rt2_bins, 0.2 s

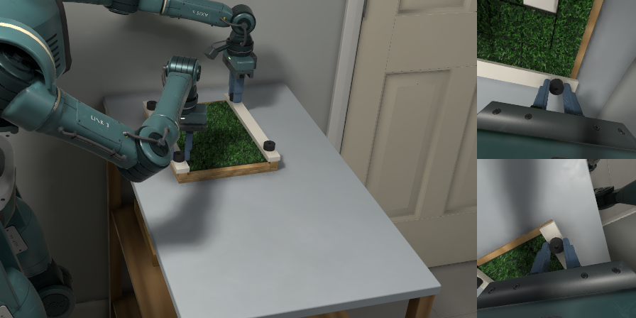R 399 117 55, -1 1 -100, -99 12 1, 26. L 585 394 54, -2 -1 -100, -13 99 -1, 26. Base. Camera 154 -1395 1001, 21 82 -53, 98 -20 7

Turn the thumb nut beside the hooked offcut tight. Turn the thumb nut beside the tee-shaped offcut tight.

0 128 128 128 128 129 127 203 128 128 128 128 128 128 203 128 128 128
